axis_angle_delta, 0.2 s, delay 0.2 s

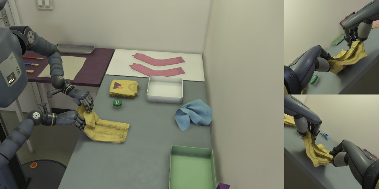R 401 -1 93, 50 23 -83, 79 28 55, 0, tips 15 38 125, 21 52 126, 4 53 126, -13 47 122, -28 49 109. L 405 108 94, 50 -23 -83, -79 29 -55, 1, tips 15 -36 126, 21 -52 126, 4 -52 126, -12 -47 122, -27 -49 110. Base. Camera 804 -962 1042, -8 79 -60, 99 11 1

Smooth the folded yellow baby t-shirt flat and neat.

right position: 2.9 -0.1 1.2; rotation: -0.05 1.00 0.01 15.3; thumb: 0.2 1.9 -0.7; index: -0.1 -1.0 -0.4; middle: 0.0 -0.5 -0.2; ring: 0.0 0.0 0.0; little: 0.0 0.0 0.0
left position: 2.9 -0.1 1.1; rotation: 0.05 1.00 -0.02 15.4; gripper: 0.0; thumb: 0.2 -2.2 -0.7; index: -0.2 1.2 -0.4; middle: 0.0 0.5 -0.3; ring: 0.0 0.1 0.0; little: 0.0 0.0 0.0
base: 0.0 0.0 0.0
